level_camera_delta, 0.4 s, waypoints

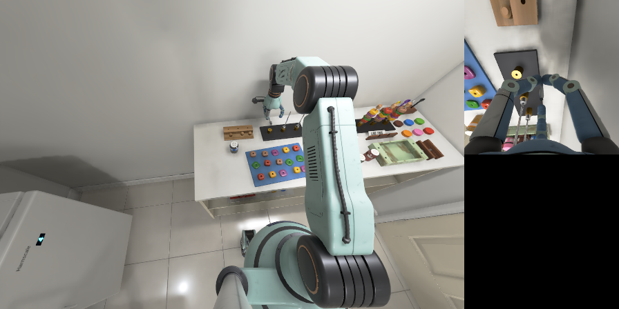R 201 648 608, 1 100 0, 45 0 89, 42, tips 0 -8 147, 7 5 147, -61 35 147. Base. Camera 731, 0 87 49, 100 0 0

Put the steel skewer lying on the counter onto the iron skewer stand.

R520492501500500500499t500500500i499500500m500500500
